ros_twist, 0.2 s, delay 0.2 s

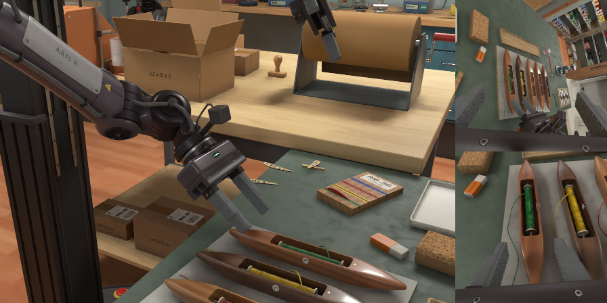R 464 -186 865, 76 -12 -64, -16 -99 0, 56. L 501 85 1108, 40 -81 -43, -29 -56 78, 110. Camera 669 -804 1245, -34 86 -39, 93 37 1

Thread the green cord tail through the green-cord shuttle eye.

right_twist: {linear: {x: 0.027, y: -0.007, z: -0.056}, angular: {x: 0.00, y: 0.00, z: 0.00}}
right_gripper: {position: 0.056}
left_twist: {linear: {x: 0.000, y: 0.000, z: 0.000}, angular: {x: 0.00, y: 0.00, z: 0.00}}
left_gripper: {position: 0.110}
